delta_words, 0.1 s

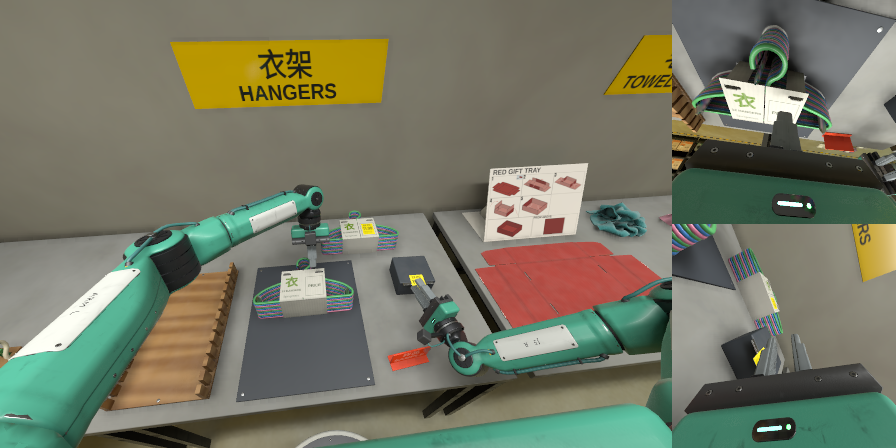R 238 613 393, -32 4 95, 17 -98 10, 22. L -73 605 474, 4 90 -42, 99 0 10, 0. Base. Camera 744, 0 68 73, 100 0 0

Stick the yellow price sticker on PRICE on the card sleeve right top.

R right 33 down 6 near 5 tipaway 4 ccw 4 tipright 6 L right 0 B500500500
